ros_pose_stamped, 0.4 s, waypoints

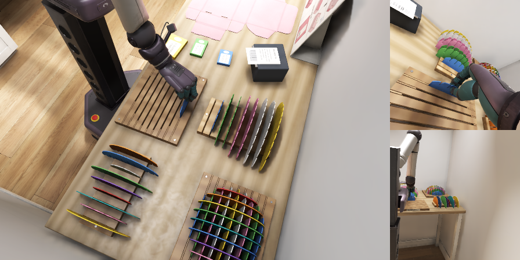R 507 -82 69, 14 -5 -99, 99 9 14, 0, tips 14 42 124, 22 52 126, 6 55 126, -10 43 56, -22 42 51. Base. Camera 778 -460 754, -23 38 -90, 82 57 3
pose: {position: {x: 0.5071, y: -0.0816, z: 0.0687}, orientation: {x: 0.673, y: 0.735, z: 0.029, w: 0.069}}
gripper: {position: 0.0000}
thumb: {thumb_x: 0.0142, thumb_y: 0.0415, thumb_z: 0.1241}
index: {index_x: 0.0223, index_y: 0.0522, index_z: 0.1257}
middle: {middle_x: 0.0055, middle_y: 0.0548, middle_z: 0.1256}
ring: {ring_x: -0.0099, ring_y: 0.0427, ring_z: 0.0556}
little: {little_x: -0.0219, little_y: 0.0423, little_z: 0.0509}
base: {forward: 0.0000, left: 0.0000, turn_left: 0.000}

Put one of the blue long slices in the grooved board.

pose: {position: {x: 0.5073, y: -0.0851, z: 0.0625}, orientation: {x: 0.675, y: 0.735, z: 0.041, w: 0.056}}
thumb: {thumb_x: 0.0181, thumb_y: 0.0566, thumb_z: 0.1186}
index: {index_x: 0.0205, index_y: 0.0421, index_z: 0.1216}
middle: {middle_x: 0.0052, middle_y: 0.0471, middle_z: 0.1218}
ring: {ring_x: -0.0100, ring_y: 0.0429, ring_z: 0.0553}
little: {little_x: -0.0216, little_y: 0.0423, little_z: 0.0509}
base: {forward: -0.0001, left: -0.0001, turn_left: 0.000}
